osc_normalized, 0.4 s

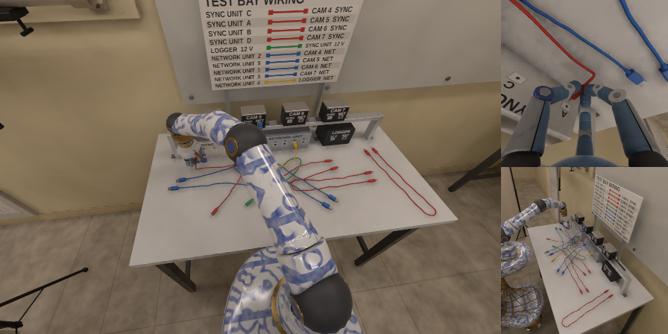R 642 301 850, 21 0 -98, -19 98 -4, 4, tips 0 -15 147, 4 5 145, -7 6 145. Base. Head -8 50. Camera 17 140 1524, 64 -9 -77, -14 -99 0

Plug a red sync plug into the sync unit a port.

[0.078, 0.031, 0.017, 0.000, 0.066, -0.019, 1.00, 0.000, 0.006, -0.006, -0.008, 0.002, -0.005, 0.005, 0.000, -0.007, 0.000, 0.000, 0.000, 0.000, 0.000]
